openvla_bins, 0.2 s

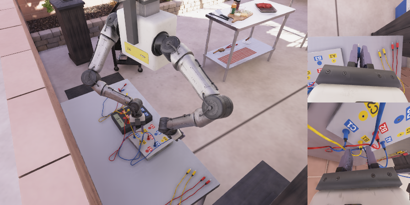R -98 177 1349, 7 93 36, 99 -11 8, 36. L 161 195 1231, 57 42 71, 37 64 -67, 11. Base. Camera 1163, -2 -73 -68

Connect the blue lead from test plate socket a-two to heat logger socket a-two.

121 93 128 151 129 129 121 106 107 149 119 113 146 0 128 128 128
